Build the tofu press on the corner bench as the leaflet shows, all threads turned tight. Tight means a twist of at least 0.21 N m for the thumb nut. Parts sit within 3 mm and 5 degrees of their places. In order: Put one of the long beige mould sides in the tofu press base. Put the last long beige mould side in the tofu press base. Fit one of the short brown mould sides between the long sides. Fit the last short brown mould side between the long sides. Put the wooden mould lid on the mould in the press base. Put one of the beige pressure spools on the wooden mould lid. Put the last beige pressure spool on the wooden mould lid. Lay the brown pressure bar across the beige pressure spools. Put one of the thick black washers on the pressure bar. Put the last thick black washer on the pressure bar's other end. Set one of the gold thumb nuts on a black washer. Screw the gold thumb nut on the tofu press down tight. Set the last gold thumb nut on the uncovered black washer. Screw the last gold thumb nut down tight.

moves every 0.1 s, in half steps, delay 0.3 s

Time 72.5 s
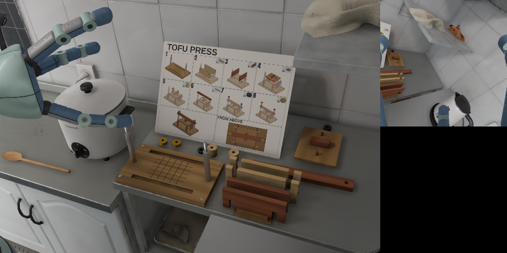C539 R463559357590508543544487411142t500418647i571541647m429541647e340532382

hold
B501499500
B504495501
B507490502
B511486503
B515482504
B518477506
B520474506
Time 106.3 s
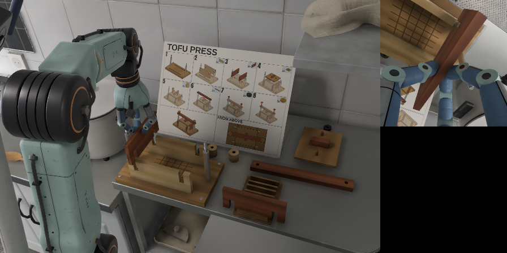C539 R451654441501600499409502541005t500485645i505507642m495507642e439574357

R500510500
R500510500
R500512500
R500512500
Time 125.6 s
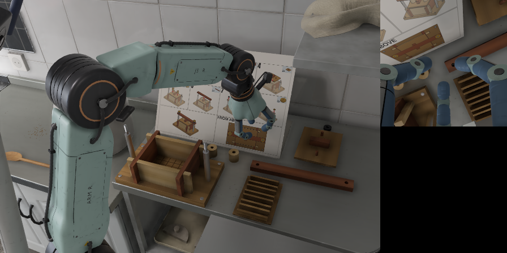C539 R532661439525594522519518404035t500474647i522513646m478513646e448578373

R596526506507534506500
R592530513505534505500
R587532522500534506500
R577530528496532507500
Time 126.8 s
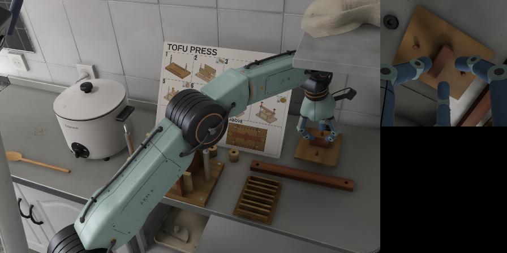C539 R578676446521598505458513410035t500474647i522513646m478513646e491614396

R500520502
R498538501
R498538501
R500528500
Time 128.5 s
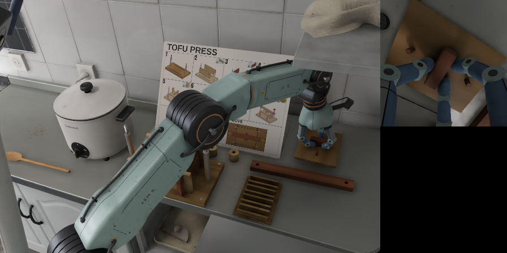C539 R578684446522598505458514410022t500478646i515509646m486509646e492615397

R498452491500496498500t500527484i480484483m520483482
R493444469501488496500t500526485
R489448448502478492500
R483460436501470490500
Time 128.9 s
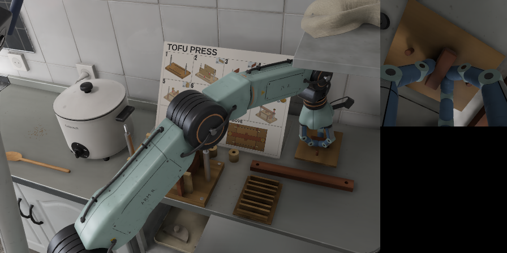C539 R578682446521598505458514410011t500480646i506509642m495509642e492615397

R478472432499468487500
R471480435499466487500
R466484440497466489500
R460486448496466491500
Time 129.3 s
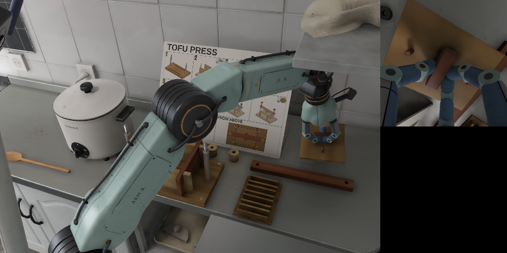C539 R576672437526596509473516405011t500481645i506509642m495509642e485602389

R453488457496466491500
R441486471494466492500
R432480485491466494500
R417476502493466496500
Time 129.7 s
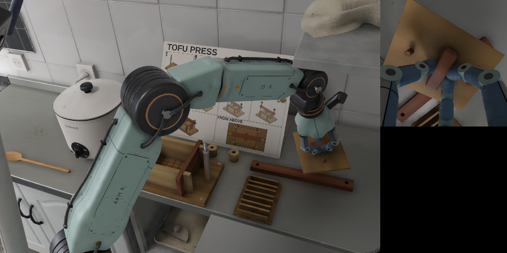C539 R569668424531594515499516401011t500481645i506509642m495509642e473589380

R409476518492468498500
R406474530492470500500
R408474538493474502500
R408476545493476504500
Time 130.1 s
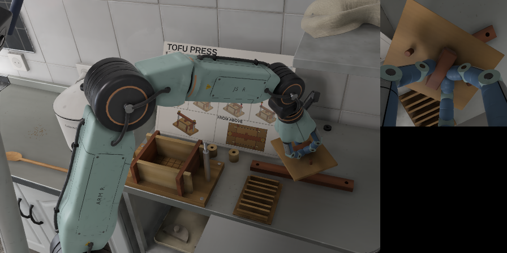C539 R554664420531593519526511404010t500481645i506509642m495509642e459581374

R411478548492476506500
R411478550495476505500
R411478550497478505500
R411478550497478505500
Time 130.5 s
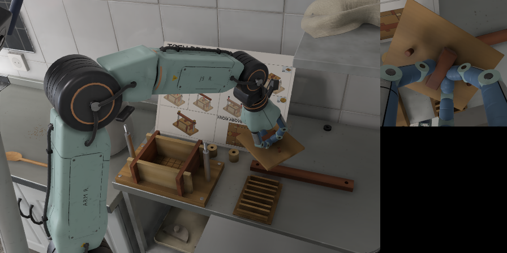C539 R534659428527594519545505411010t500481645i506509642m495509642e447577370

R411482550495476503500
R408486545495472503500
R404490537498470501500
R403496523498468501500
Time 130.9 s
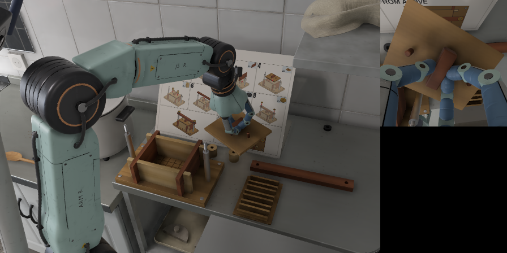C539 R515655438521596520559503420010t500481645i506509642m495509642e441575367

R404502504497466503500
R408510481497466505500
R413516461496468507500
R428516451494474509500
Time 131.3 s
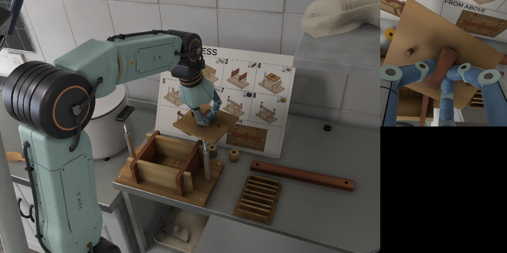C539 R494653446517596521576501435010t500481645i506509642m495509642e437574361

R444516451493482511500
R462514461496488509500
R474510471496492507500
R486504482
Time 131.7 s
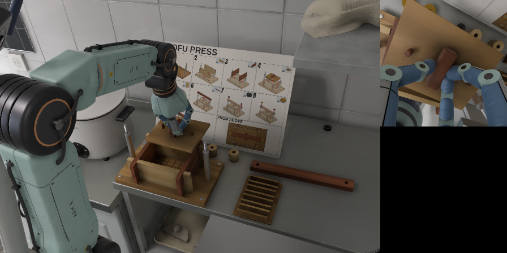C539 R475656439508598520589502454010t500481645i506509642m495509642e433573351

hold
hold
hold
R500500500
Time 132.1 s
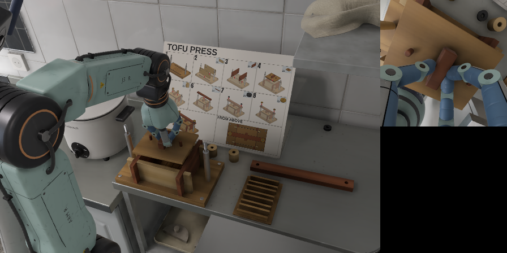C539 R469658432502598518591505459010t500481645i506509642m495509642e430573346

R498504500
R499508498500502502500
R500508498
R500508498
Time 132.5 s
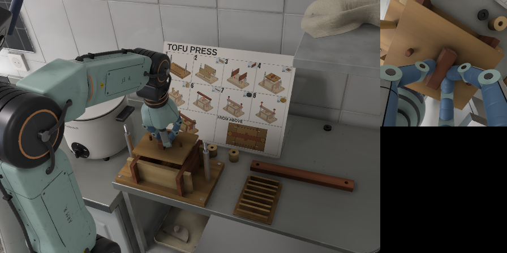C539 R469658432502598518591505459010t500481645i506509642m495509642e430573346

R500508500502500500500
R500508500
R500508500
R500508500
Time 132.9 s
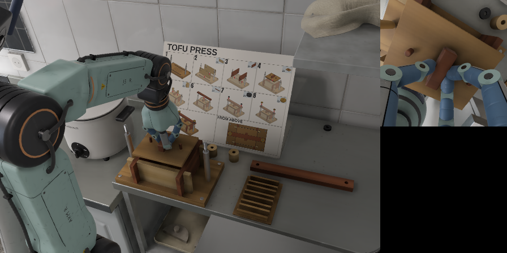C539 R469660432502598518591506458010t500481645i506509642m495509642e430573347

R500508500
R500508498
R500508498
R500508500
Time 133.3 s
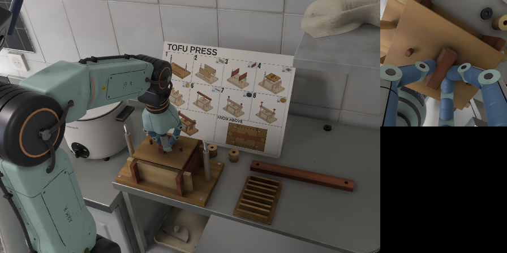C539 R469662432501598519591507458010t500481645i506509642m495509642e430573347

R500508500
R500506500
hold
R500502500
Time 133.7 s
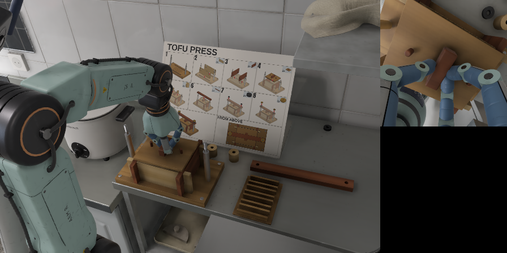C539 R469664432501598519591507458010t500481645i506509642m495509642e431573348

hold
hold
R500500500
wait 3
Rt500516492i487489490m513489490
Rt500503499i498498499m502498499
Rt500498500i501501500m499501500
Rt500496500i504502500m496502500
Rt500492500i510504501m489505501
Rt500491500i513504502m486504502
Rt500495500i513503503m486503503
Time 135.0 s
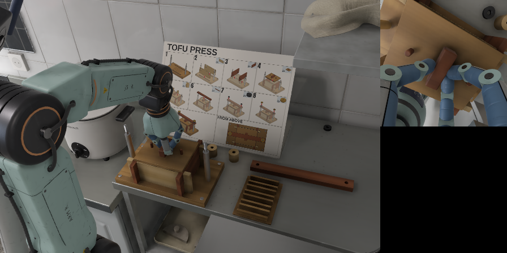C539 R469665432501598519591507459013t500479646i507510643m494510643e431573348

Rt500499501i509502503m490501503
R500492500
R500474500i503501501m497500501
R509462504500502498500
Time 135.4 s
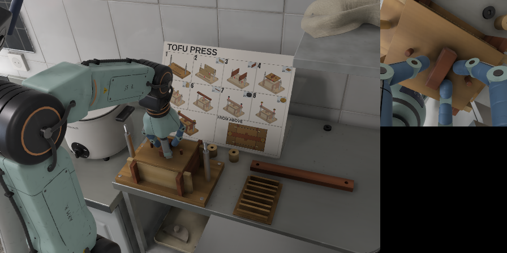C539 R469665432501598519591507459034t500470646i519513644m482514644e431573348

R529466516504508493500
R551480527509512488500
R573494539510516484500
R586506545510518486500
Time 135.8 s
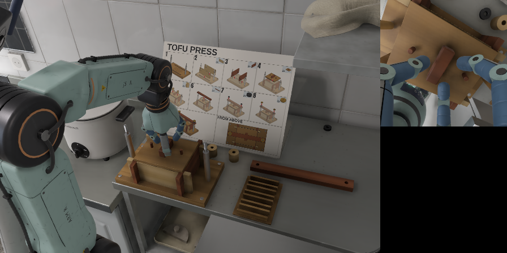C539 R470660432502598519591506458040t500471647i524515646m476514646e430573347

R592520544509518490500
R593534538508518494500m499500500
R590548527507516498500
R585558514508516500500
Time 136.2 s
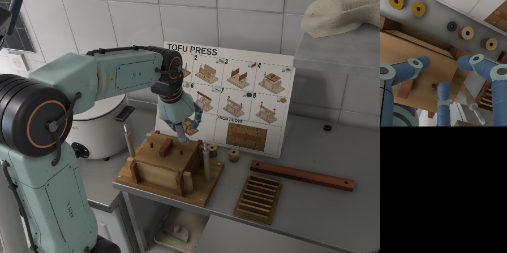C539 R484658440513596524586501449040t500471647i524515646m476514646e433573353

R575562498510514501500
R560556491512512503500
R546546489510510502500
R533534492508508502500
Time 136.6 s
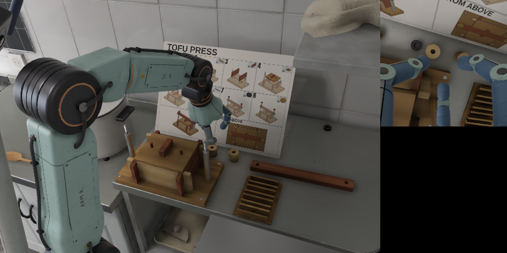C539 R504667446518595527579503438041t500471647i524515646m475514646e441575367

R516516496
hold
hold
hold
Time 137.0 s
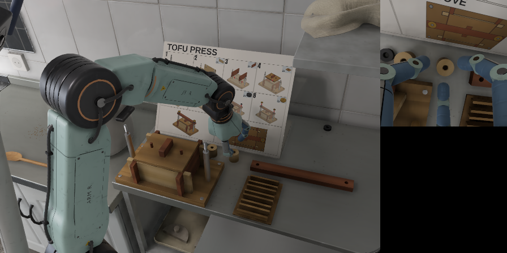C539 R514677445518593533574509433041t500471647i524515646m475514646e447577372

R502518500
R502534499
R502540499
R500534500
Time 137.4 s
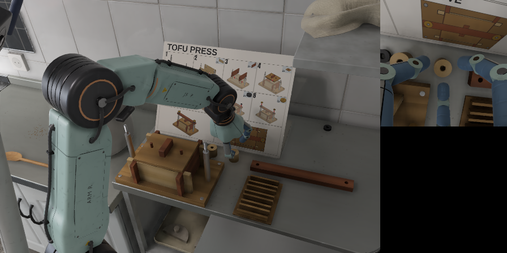C539 R515678444518593533574510433041t500471647i524515646m475514646e447577372

R500528500
R500522500
hold
hold
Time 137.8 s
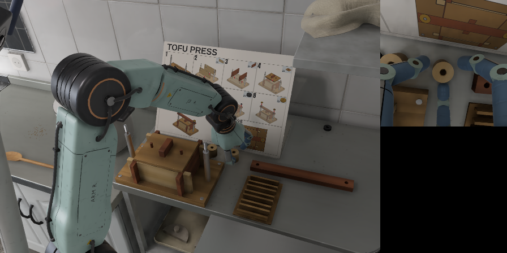C539 R515685444518593533574510433041t500471647i524515646m475514646e450579375

R500500500
hold
Rt500505500i496497500m505498500
Ri492495500m508496500
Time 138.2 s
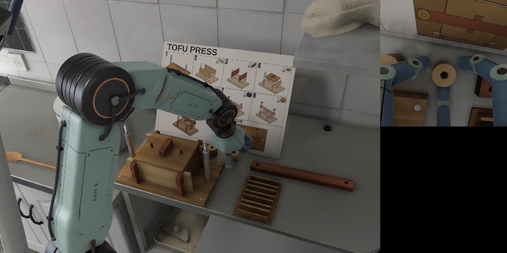C539 R515688444518593533574510433041t500471647i524515646m475514646e451579376

Rt500506500i497497500m504498500
Rt500505500i496498500m504498500
Rt500502499i499499499m501499499
Rt500504498i494497498m506496498
Rt500507496i490494495m510494495
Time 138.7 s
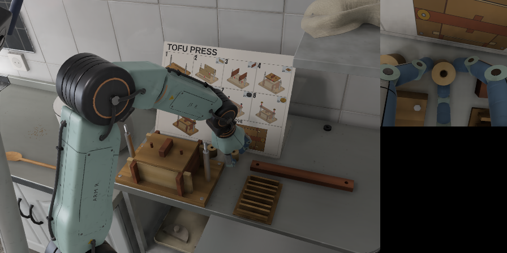C539 R515688444518593533574510433029t500477647i520511646m480511646e451579376

Rm511494495
R498496500t500507497
R496472501
R489446501498502501500
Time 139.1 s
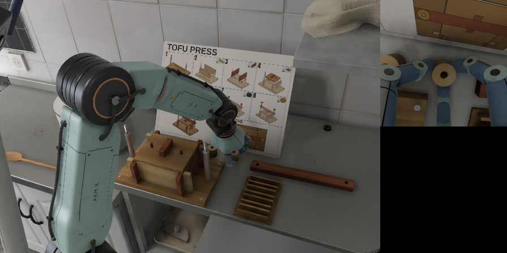C539 R515688444518593533574510433025t500479646i518510646m482510646e451579376

R470424503496506501500
R450416504494512500500
R433416497494516500500
R426422489495518503500
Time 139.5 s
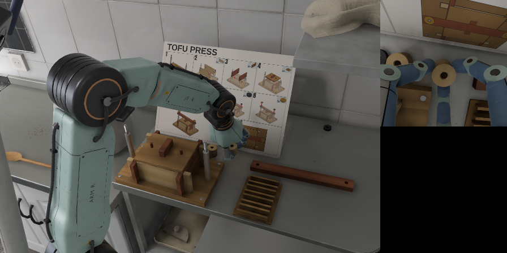C539 R513680445518593532573509432025t500479646i518510645m482510646e449578374

R421438471497518505500
R419450454498518508500
R421464445496516509500
R429476447496514509500
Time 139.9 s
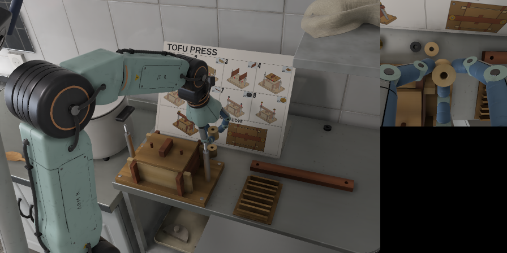C539 R499663443521594526564507423025t500479646i518510645m482510646e438574363

R442492458494512509500
R454502472492508506500
R475506485495504503500
hold
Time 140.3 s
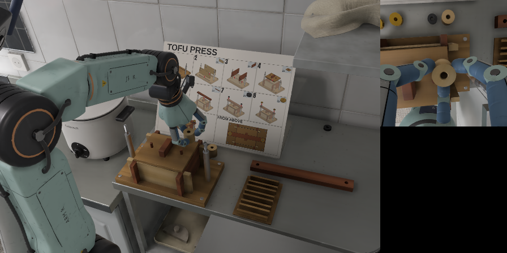C539 R483656432519596522554508416025t500479646i518510645m482510646e429573347

hold
R500500502500500502500
hold
R500500500
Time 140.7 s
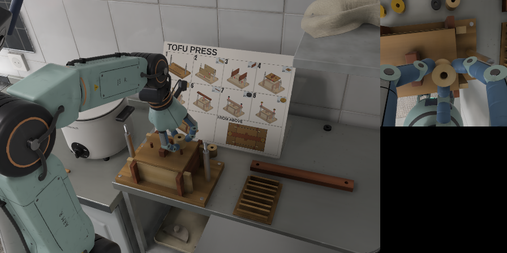C539 R478656429518597518551507414025t500479646i518510645m482510646e428573343

R500504498500500498500
R499506498503500497500
R499508498503500497500
R499508498501500496500
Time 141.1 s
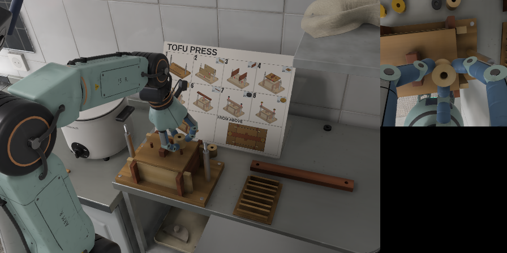C539 R478656429518597518551507414025t500479646i518510645m482510646e428573343

R500510500
R500510500
R500508500t500506498m510493495
R500508500
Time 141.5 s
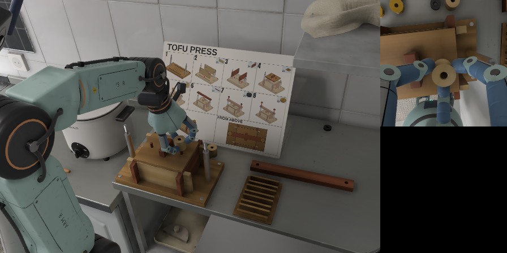C539 R478658428520596520551507415025t500479646i518510645m482510646e428573342

R500510500
R500510500
R500510500
R500510500
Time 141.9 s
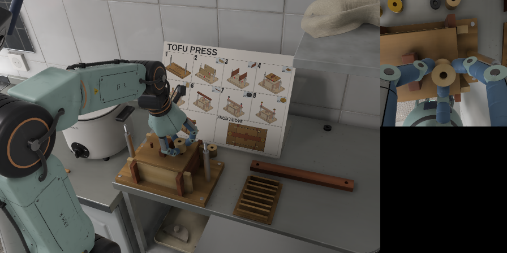C539 R478660428520596519551506415025t500479646i517510645m482510646e428573342

R500510500
R500508500
R500508500
R500510500
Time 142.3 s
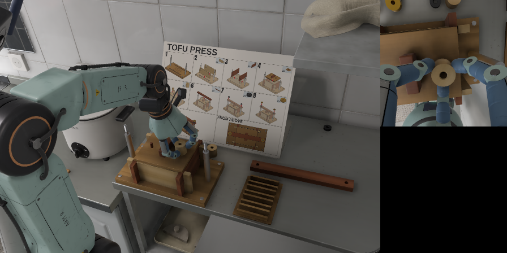C539 R478662428520596519552506415025t500479646i517510645m482510646e428573343

hold
R500500500
hold
hold
